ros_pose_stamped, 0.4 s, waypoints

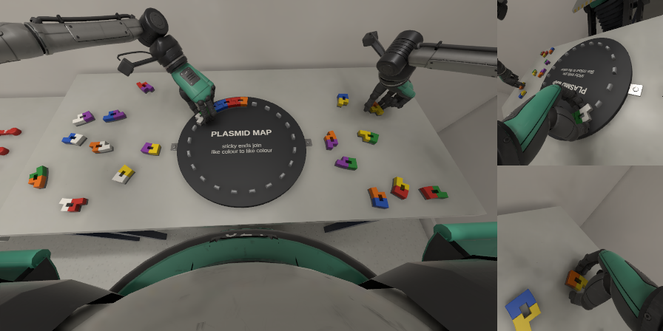R 513 -430 18, 1 0 -100, 27 -96 0, 42, tips 15 18 124, 24 76 126, 6 76 125, -9 40 66, -22 39 60. L 485 120 28, 0 0 -100, 62 78 0, 25, tips 14 -27 124, 24 -66 125, 7 -66 125, -10 -43 56, -22 -42 51. Base. Head -2 58. Camera 108 -3 443, 44 -2 -90, -4 -100 0
right_pose: {position: {x: 0.5131, y: -0.4300, z: 0.0183}, orientation: {x: -0.991, y: -0.136, z: -0.005, w: 0.002}}
right_gripper: {position: 0.0425}
right_thumb: {thumb_x: 0.0152, thumb_y: 0.0182, thumb_z: 0.1240}
right_index: {index_x: 0.0239, index_y: 0.0755, index_z: 0.1258}
right_middle: {middle_x: 0.0061, middle_y: 0.0757, middle_z: 0.1253}
right_ring: {ring_x: -0.0095, ring_y: 0.0402, ring_z: 0.0661}
right_little: {little_x: -0.0216, little_y: 0.0394, little_z: 0.0599}
left_pose: {position: {x: 0.4853, y: 0.1197, z: 0.0280}, orientation: {x: 0.329, y: 0.944, z: 0.001, w: 0.002}}
left_gripper: {position: 0.0247}
left_thumb: {thumb_x: 0.0145, thumb_y: -0.0265, thumb_z: 0.1240}
left_index: {index_x: 0.0238, index_y: -0.0661, index_z: 0.1252}
left_middle: {middle_x: 0.0069, middle_y: -0.0663, middle_z: 0.1250}
left_ring: {ring_x: -0.0103, ring_y: -0.0429, ring_z: 0.0562}
left_little: {little_x: -0.0220, little_y: -0.0422, little_z: 0.0508}
base: {forward: 0.0000, left: 0.0000, turn_left: 0.000}
head: {pan: -0.043, tilt: 1.017}

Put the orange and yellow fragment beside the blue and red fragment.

right_pose: {position: {x: 0.5133, y: -0.4299, z: 0.0181}, orientation: {x: -0.991, y: -0.137, z: -0.005, w: 0.002}}
right_gripper: {position: 0.0313}
right_thumb: {thumb_x: 0.0152, thumb_y: 0.0257, thumb_z: 0.1250}
right_index: {index_x: 0.0239, index_y: 0.0676, index_z: 0.1258}
right_middle: {middle_x: 0.0061, middle_y: 0.0672, middle_z: 0.1253}
right_ring: {ring_x: -0.0095, ring_y: 0.0402, ring_z: 0.0660}
right_little: {little_x: -0.0215, little_y: 0.0395, little_z: 0.0600}
left_pose: {position: {x: 0.4854, y: 0.1195, z: 0.0269}, orientation: {x: 0.329, y: 0.944, z: 0.001, w: 0.002}}
left_gripper: {position: 0.0100}
left_thumb: {thumb_x: 0.0149, thumb_y: -0.0324, thumb_z: 0.1230}
left_index: {index_x: 0.0233, index_y: -0.0629, index_z: 0.1251}
left_middle: {middle_x: 0.0064, middle_y: -0.0637, middle_z: 0.1249}
left_ring: {ring_x: -0.0106, ring_y: -0.0424, ring_z: 0.0560}
left_little: {little_x: -0.0216, little_y: -0.0422, little_z: 0.0507}
base: {forward: -0.0001, left: -0.0001, turn_left: 0.000}
